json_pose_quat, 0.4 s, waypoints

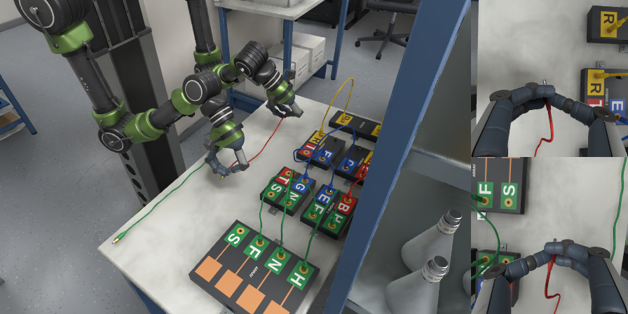R 477 -153 85, 10 -30 -95, -98 -17 -5, 0, tips 0 -5 127, 12 2 128, -12 13 131. L 475 165 81, 4 36 -93, 100 -7 2, 0, tips 0 6 127, 12 -1 128, -12 -13 131. Base. Camera 878 -567 689, -48 55 -69, 79 61 -7
{"right": {"position": [0.477, -0.153, 0.085], "rotation": [0.081, 0.753, -0.639, 0.137], "gripper": 0.000, "thumb": [0.000, -0.005, 0.127], "index": [0.012, 0.002, 0.128], "middle": [-0.012, 0.013, 0.131]}, "left": {"position": [0.475, 0.165, 0.081], "rotation": [0.120, -0.717, -0.672, -0.140], "gripper": 0.000, "thumb": [0.000, 0.006, 0.127], "index": [0.012, -0.001, 0.128], "middle": [-0.012, -0.013, 0.131]}, "base": [0.000, 0.000, 0.000]}

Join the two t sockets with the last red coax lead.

{"right": {"position": [0.506, -0.081, 0.099], "rotation": [-0.111, 0.656, -0.744, 0.063], "thumb": [0.000, 0.000, 0.125], "index": [0.012, -0.001, 0.126], "middle": [-0.012, 0.001, 0.124]}, "left": {"position": [0.512, 0.127, 0.099], "rotation": [-0.069, -0.605, -0.789, -0.082], "thumb": [0.000, 0.001, 0.125], "index": [0.012, 0.002, 0.126], "middle": [-0.012, -0.001, 0.124]}}
